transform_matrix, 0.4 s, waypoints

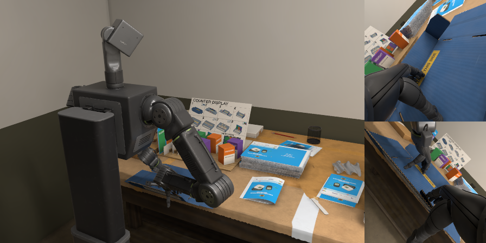R 255 -87 844, 9 2 -100, 97 22 10, 81, tips 13 -11 103, 18 91 104, 3 90 105, -11 90 102, -24 88 85. L 408 39 812, 1 -1 -100, -89 46 -1, 81, tips 12 9 103, 17 -89 104, 3 -93 103, -11 -91 102, -24 -88 86. Base. Camera -857 -834 1672, 81 49 -33, 51 -86 -3
right matrix: -0.219 0.971 0.093 0.255 0.976 0.218 0.023 -0.087 0.002 0.096 -0.995 0.844; gripper: 0.081; thumb: 0.013 -0.011 0.103; index: 0.018 0.091 0.104; middle: 0.003 0.090 0.105; ring: -0.011 0.090 0.102; little: -0.024 0.088 0.085
left matrix: -0.463 -0.887 0.012 0.408 -0.887 0.462 -0.008 0.039 0.002 -0.014 -1.000 0.812; gripper: 0.081; thumb: 0.012 0.009 0.103; index: 0.017 -0.089 0.104; middle: 0.003 -0.093 0.103; ring: -0.011 -0.091 0.102; little: -0.024 -0.088 0.086
base: 0.000 0.000 0.000

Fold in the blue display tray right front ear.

right matrix: -0.290 0.891 0.350 0.272 0.957 0.268 0.111 -0.056 0.005 0.368 -0.930 0.870; middle: 0.003 0.089 0.105; little: -0.024 0.088 0.086
left matrix: -0.464 -0.886 -0.003 0.407 -0.886 0.464 -0.003 0.039 0.004 0.001 -1.000 0.807; thumb: 0.012 0.009 0.104; index: 0.017 -0.088 0.105; middle: 0.003 -0.090 0.105; ring: -0.011 -0.090 0.103
